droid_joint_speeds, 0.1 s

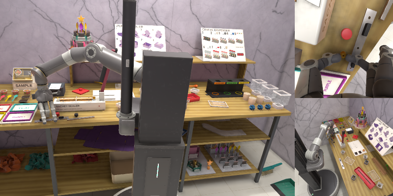R joints -60 69 16 52 -34 78 -159, 317 658 14, -11 -6 -99, -87 -48 13, 11, tips 0 -19 158, 30 110 168, 0 15 160, -30 112 167. Torso joints 733. Base. Camera -1008 149 739, 91 -8 -40, -6 -100 7

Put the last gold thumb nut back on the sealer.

[0.00, 0.00, 0.00, 0.00, 0.00, 0.00, 0.00, 1.00, 0.000, 0.000, 0.000, 0.000, 0.000, 0.000, 0.000, 0.000, 0.000, 0.000, -0.024, 0.019, 0.000, 0.000, 0.000, 0.00]
